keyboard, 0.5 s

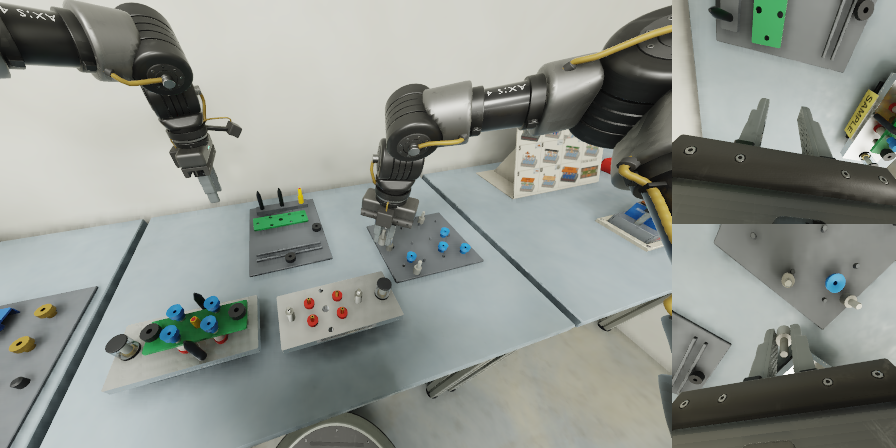R 114 398 376, 0 100 1, 92 0 -40, 17. L -289 309 443, 0 100 0, 27 0 -96, 36. Base. Head 1 43. Camera 1352, 0 68 73, 100 0 0

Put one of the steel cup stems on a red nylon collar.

R> a75 r14 s87 x16
